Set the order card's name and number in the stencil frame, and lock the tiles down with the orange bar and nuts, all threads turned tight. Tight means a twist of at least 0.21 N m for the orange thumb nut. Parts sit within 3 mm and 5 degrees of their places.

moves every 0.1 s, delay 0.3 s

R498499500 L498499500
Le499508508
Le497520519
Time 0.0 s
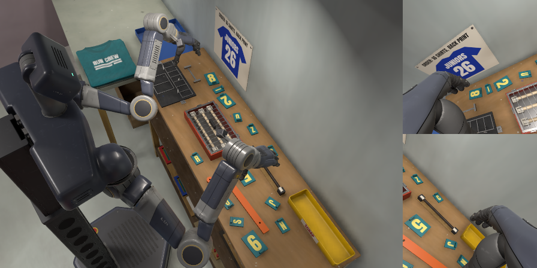C553 R546738394500600500579500561096t515488623i521606624m504606625r487607622l472604602e496739328 L487727517500600500421500439096t515512623i521394624m504394625r487393622l472396602e450723445

Le495525527
Le493525530
Le492521530
Le491518529
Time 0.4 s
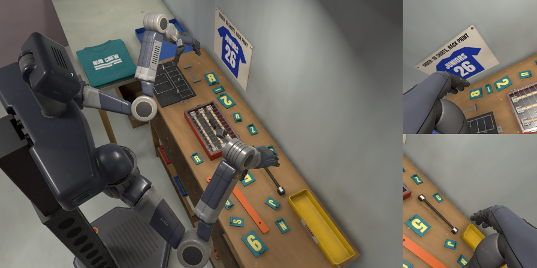C553 R546738394500600500579500561096t515488623i521606624m504606625r487607622l472604602e496739328 L487726517500600500421500439096t515512623i521394624m504394625r487393622l472396602e450727449

Le489516530
Le488514531
L498500501e487512530
Le487510528
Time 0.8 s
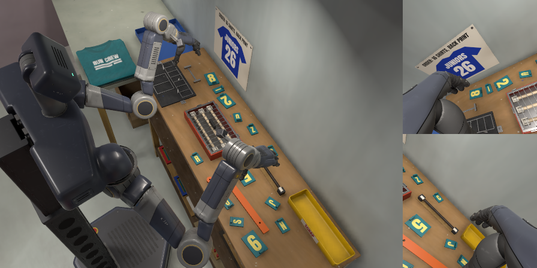C553 R546738394500600500579500561096t515488623i521606624m504606625r487607622l472604602e496739328 L487726517500600501421500439096t515512623i521394624m504394625r487393622l472396602e445738465

hold
L498500500e497502507
hold
hold
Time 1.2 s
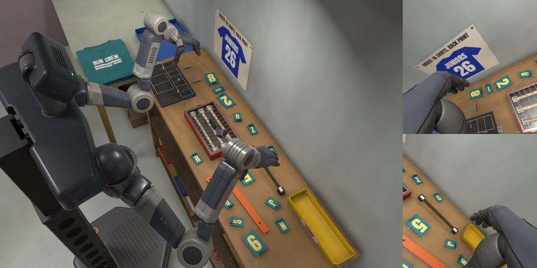C553 R546738394500600500579500561096t515488623i521606624m504606625r487607622l472604602e496739328 L487727517500600501421500439096t515512623i521394624m504394625r487393622l472396602e441742475

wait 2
Lr500503501
Li501500500m501500500r500525500l501510505
Li502500500m502500500r501555484l504540505
Li502500500r502558458l507562483
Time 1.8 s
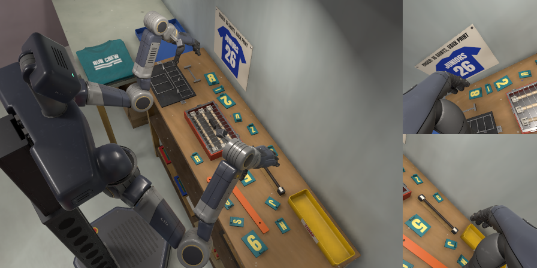C553 R546738394500600500579500561096t515488623i521606624m504606625r487607622l472604602e496739328 L487727517500600500421500439096t515512623i521394624m504394625r487393622l472396602e440742477

Lr502537446l506551456
Lr501512463l503523457
Lr501501485l500502474
Ll500500494
